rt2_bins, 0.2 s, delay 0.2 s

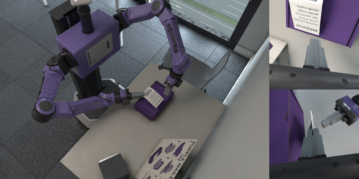R 476 -18 111, 61 79 0, 0 0 100, 0. L 580 68 145, 1 -38 -93, -4 92 -38, 0. Base. Camera 868 -528 1230, -34 39 -86, 74 67 1

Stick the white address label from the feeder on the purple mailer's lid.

0 129 130 118 128 128 128 255 123 107 113 149 129 130 255 128 128 128
